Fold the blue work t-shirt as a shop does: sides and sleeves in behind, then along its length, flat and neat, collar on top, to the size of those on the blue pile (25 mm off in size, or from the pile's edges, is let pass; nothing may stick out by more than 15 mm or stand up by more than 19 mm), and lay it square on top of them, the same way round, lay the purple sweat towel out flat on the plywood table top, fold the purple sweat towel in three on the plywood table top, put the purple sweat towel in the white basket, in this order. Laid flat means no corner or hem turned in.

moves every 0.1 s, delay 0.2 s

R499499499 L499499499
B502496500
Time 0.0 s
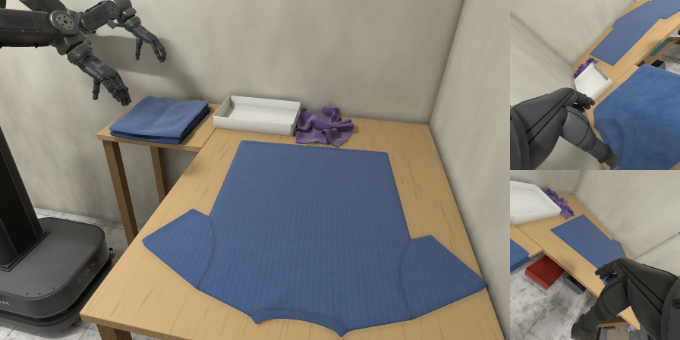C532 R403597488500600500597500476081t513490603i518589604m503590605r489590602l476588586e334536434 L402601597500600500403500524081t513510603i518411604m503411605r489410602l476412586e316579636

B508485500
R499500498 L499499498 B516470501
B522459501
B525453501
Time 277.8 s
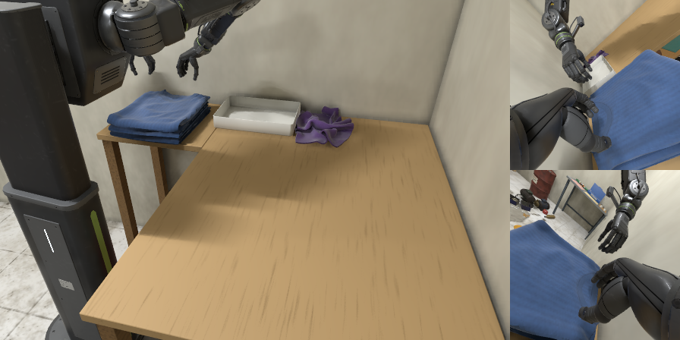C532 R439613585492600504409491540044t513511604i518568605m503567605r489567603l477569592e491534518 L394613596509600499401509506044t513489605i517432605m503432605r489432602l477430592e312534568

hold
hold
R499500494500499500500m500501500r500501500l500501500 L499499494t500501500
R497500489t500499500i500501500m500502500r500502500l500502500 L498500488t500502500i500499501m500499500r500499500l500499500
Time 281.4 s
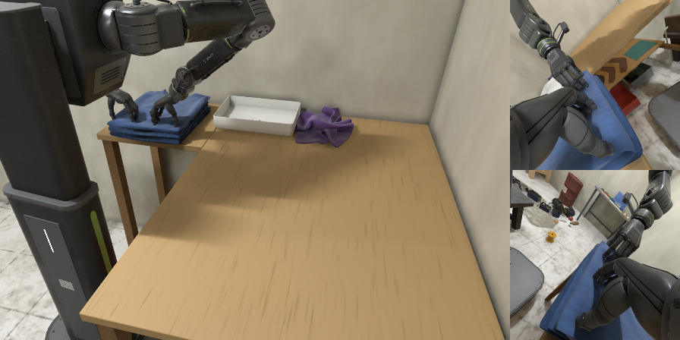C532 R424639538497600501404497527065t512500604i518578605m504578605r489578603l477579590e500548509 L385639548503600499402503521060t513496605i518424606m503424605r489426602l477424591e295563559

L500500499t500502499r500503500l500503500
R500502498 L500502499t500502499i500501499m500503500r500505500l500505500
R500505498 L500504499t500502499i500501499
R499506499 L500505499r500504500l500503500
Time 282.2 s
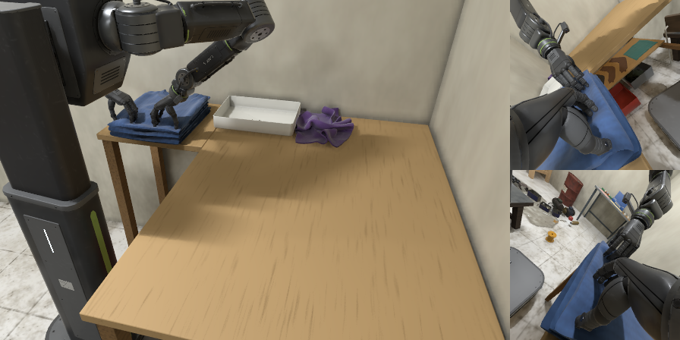C532 R424641537497600501404497527065t513500604i518578605m504578605r489578603l477579590e500550509 L385641548503600499402504521050t513491604i518429605m503429605r489434602l477432592e296564559

L500502499
Ri499501500 Lt500499500
R500503499
hold
Rt501502500
R500502499 L500503499
Rt501503501
Ri501500500
Rt500503501 L499502499
hold
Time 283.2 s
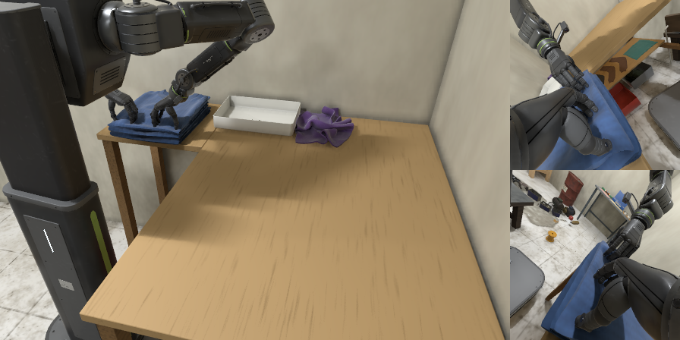C532 R424641538497600501404497527066t513500604i517578605m504578605r489578603l477579590e500550509 L386641548503600499402503521050t513492604i517430605m503430605r489436602l477435592e296564559

hold
Lt500499500
Re502505498 L499501499t500500501i500499500m501500500r500497500l500497500e498505497
Lt500504500i500496500m500496500r500491500l500493500e498505497
Lt500505500i500495500m500494500r500488500l500488499
Li500495500
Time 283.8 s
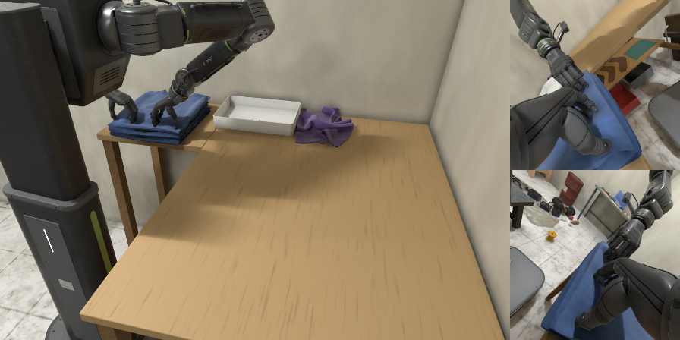C532 R424641538497600501404497527065t513500605i518578605m504578605r489578603l477579590e500550509 L385641548503600499402503521050t512492605i517430605m503430605r489435602l477433592e296565559

Lt500505500i500496500m500496500
Lt501505500i501496500m500497500
Lm500497500
Ri499500500 Lt501504500
Lt501506500i500496500m500495500r500497500l500498499
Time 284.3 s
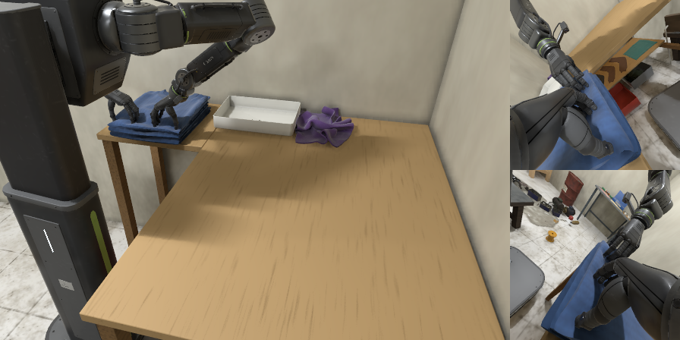C532 R425641538497600501404497527065t513500605i518578605m504578605r489578603l477579590e500551508 L385641548503600499402503521061t512497604i518423605m503424605r489424602l477422591e295565558

L500501499
Lt500506499i500495499m500494500r500497500l500497499
Lt500505499r500498500
Rt499503500
Lt500502500m501499500
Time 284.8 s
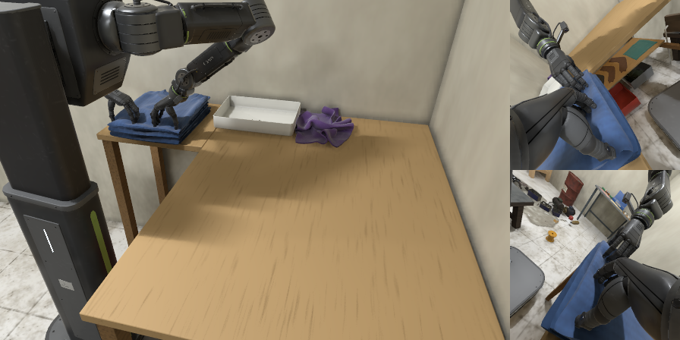C532 R424641538497600501404497527065t513500605i517578605m504578605r489578603l477579590e500551508 L385641548503600499402503521070t513502604i518420605m503420605r489421602l477420590e295565558

Ri501500500
Lt500499501m501501500
Lt500497501i500503501m500499500r500501500l500501500
Lt500490501i500507501m500502500r500504500l500504502
Lt500483501i499510501m500504500
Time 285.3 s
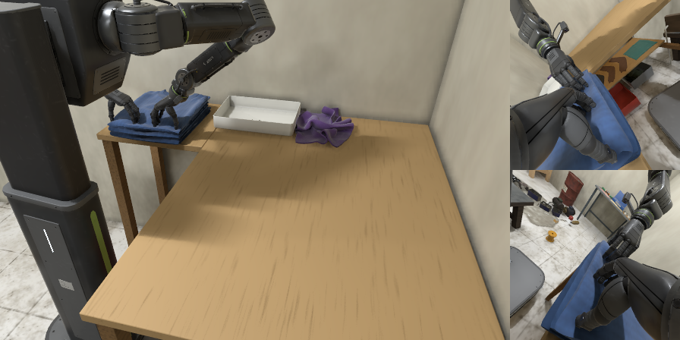C532 R425641538497600501404497527065t513500604i518578605m504578605r489578603l477579590e500551508 L385641548503600499402503521075t513505604i518418605m504417605r489420602l477419590e295565558

Lt501475500i499513501m500507500
Li500511500m500506500r500503500l500502501
R499500499 L500498499t501493499i500507500m500505500r500505500l500504501
R499495499e502501497 L500494499t500497499i500509499m500509500r500510500l500509501
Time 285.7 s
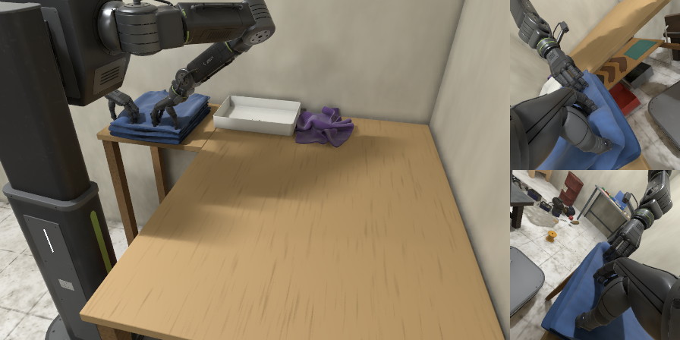C532 R425641538497600501404497527065t513500604i518578605m504578605r489578603l477579590e500551508 L385641548503600499402504521051t513487605i517427606m504422605r489424602l477423591e295565558

R499489499e505497494 L500488499t500500499m500509500r500512500l500511500
R499482498e508497489 L500482499t500501500e494498496
R500477498e509496487 L500477499501499500500t500502500i500502500m499502500
R500475498500501501500t500499500e510500484 L499475498501499499500t500508501i500495501m499496501r500495500l500495500
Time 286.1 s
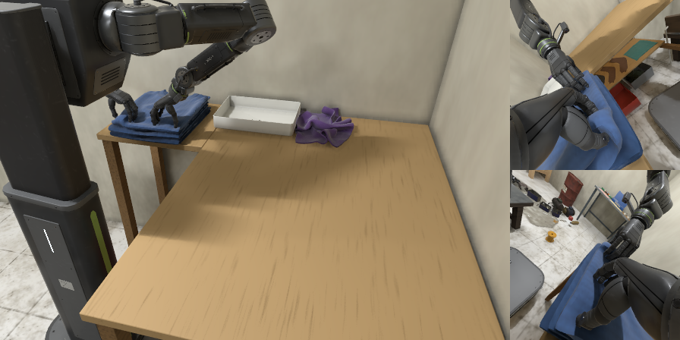C532 R424639538497600501404497527064t512502605i518578605m504578605r489578603l477579590e501551507 L385639548503600499402503521037t513482604i517435605m504431605r489434602l477434592e295565558

R500474498501502502500i500499500l500501500e512503480 L499475498500498498500t500506500i501495500m500499500r500495500
R502475497501504503500e514507475 L498476498500497497500t500512500i501489500m500494500r500488500l501491500
R504477495502505504500m500499500r500499500l500499500e515508471 L496477498499496496500t500504500i500497500m500500499r500496500l500496500
R506479493502506505500t501500500l500499500e515509468 L494478497500495495500t500507500i500493500m500495500r500493500l500494499
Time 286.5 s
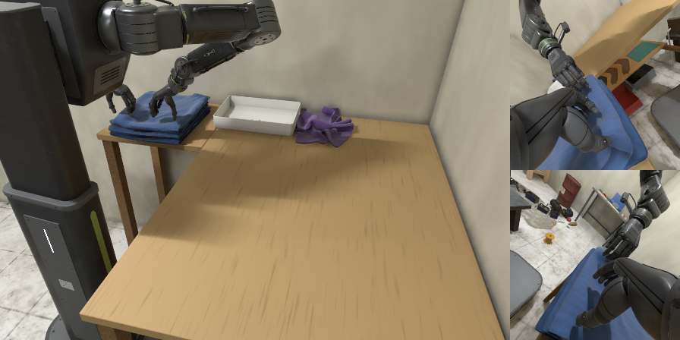C532 R424631537496600501404496528063t512502605i518578605m504578605r489578603l477579590e505550502 L385631548505600499402505519045t513489605i518432605m503430606r489432602l477430592e292563556

R508481492502507505500i500499500e513508468 L491480495499495495500t500503500i500498500m500498500r500498500l500499500
R509485492501506505500l500499501 L490483495499495495500t500505500i500495500m500495500r500495500l500497499
R508488492501506504500m500499500l500500501 L490487495499496496500t500503500i500498500m500498500r500497500l500498499e483498483
R507491493501504504500 L492490496500497497500l500497499
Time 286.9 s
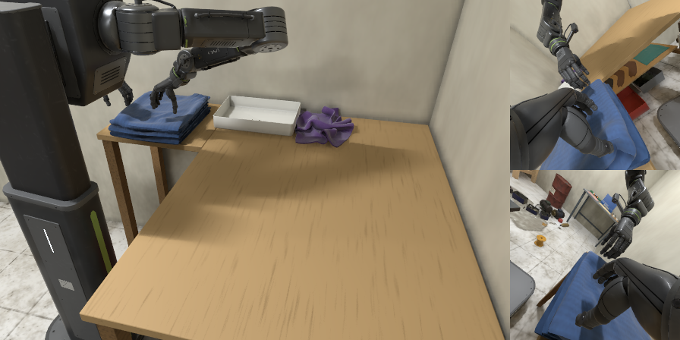C532 R426624536491599504407490535063t513502605i518577605m504577605r489578603l477578590e509553492 L383624547510600499401510514058t513496605i518425605m503426605r489425603l477424591e286560553

R506494494501503503500 L494493496500498498500
L496496497
L498498498500499499500
R500499499500501500500
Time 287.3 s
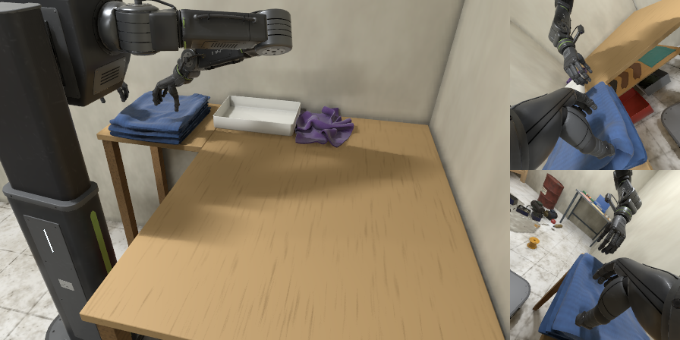C532 R429621534487599506409486539062t513502605i518577605m504576605r489578603l477576591e512553484 L381620546513599499401513511062t513498605i518424606m503424605r489423603l477422590e281559548

hold
hold
hold
L503500499500500499500
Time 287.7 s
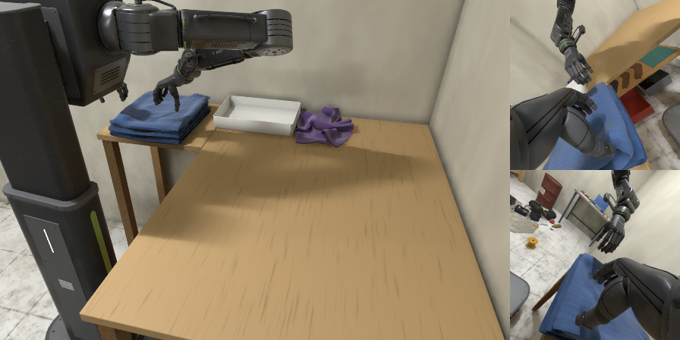C532 R429620534487599506410486540062t513502605i518577605m504576605r489578603l477576591e512553483 L380620546514599499401514510062t513498605i518424606m503424605r489423603l477422590e281559547

L506501499e502509501
L509501499500500498500e503515500
L510502499499499497500e504517499
L511503500499499496500e504516500
L512505500499499495500e506515501
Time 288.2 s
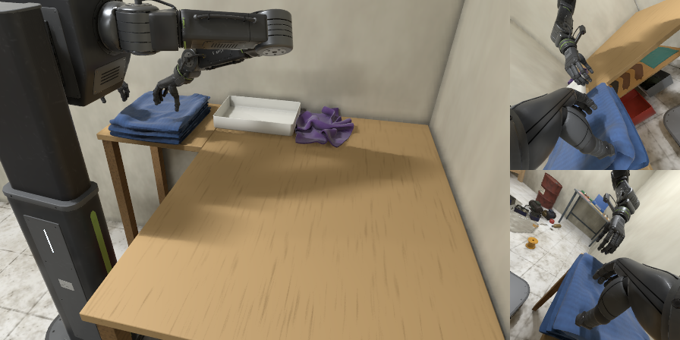C532 R429620534487599506410486540062t513502605i518577605m504576605r489578603l477576591e512553483 L382620546515599499402515510062t513498605i518424606m503424605r489423603l477422590e281561547

L512506500500500495500e506514502
L512507501500500495500
L511508502500499495500
L510509504500499494500
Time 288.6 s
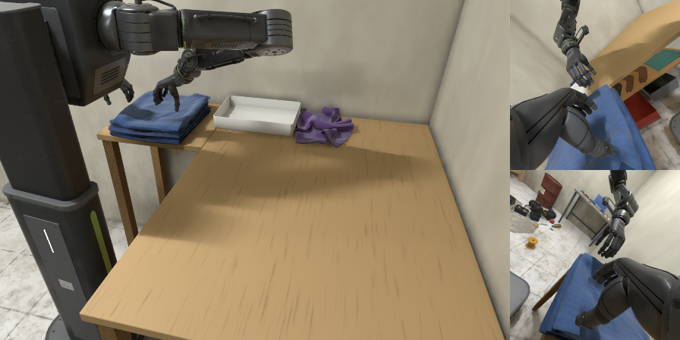C532 R429620534487599506410486540062t513502605i518577605m504576605r489578603l477576591e512553483 L386622546520598498402520509062t513498605i518424606m503424605r489423603l477422590e283566547

L508511505500499494500e504512499
L507513506500499495500e505514498
L505515506500498496500e503514496
L503516504500498496500e503513496
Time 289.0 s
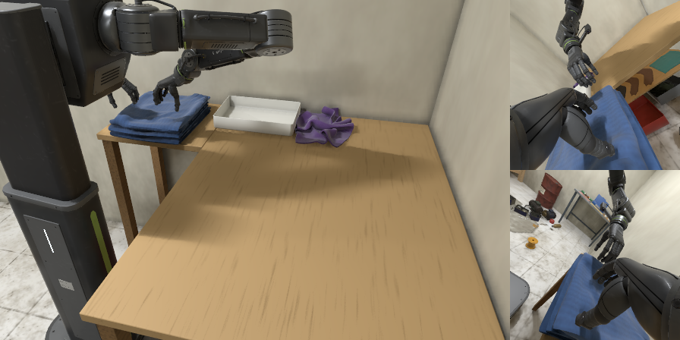C532 R429620534487599506410486540062t513502605i518577605m504576605r489578603l477576591e512553483 L390625547526597498404526508062t513498605i518424606m503424605r489423603l477422590e285570548

L501516502e502511496
L499516501e501510496
L497516500
L495516500
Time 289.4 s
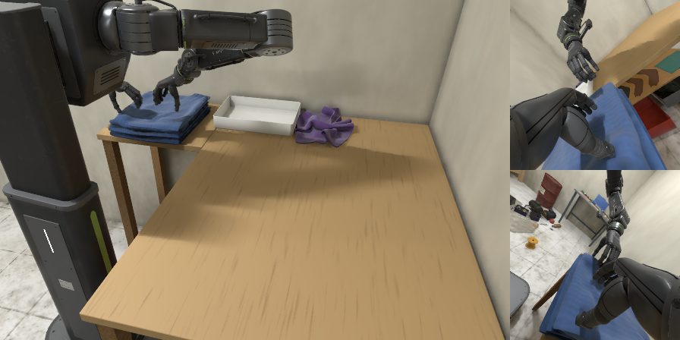C532 R429620534487599506410486540062t513502605i518577605m504576605r489578603l477576591e512553483 L391630549530595498405530506062t513498605i518424606m503424605r489423603l477422590e286574546

L494514500
L495512500
L496508499
hold
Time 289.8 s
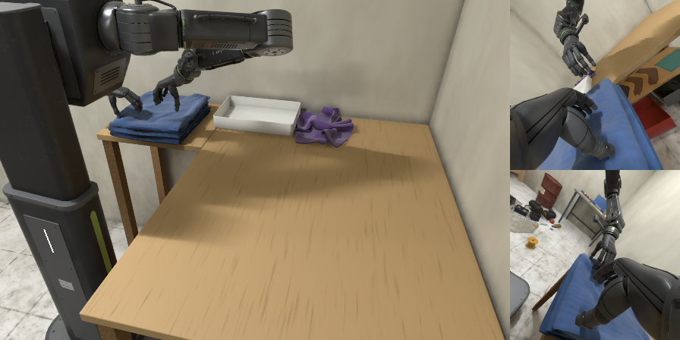C532 R429620534487599506410486540062t513502605i518577605m504576605r489578603l477576591e512553483 L390635549531595498405531506062t513498605i518424606m503424605r489423603l477422590e286576545

hold
Lt499500499
hold
hold
hold
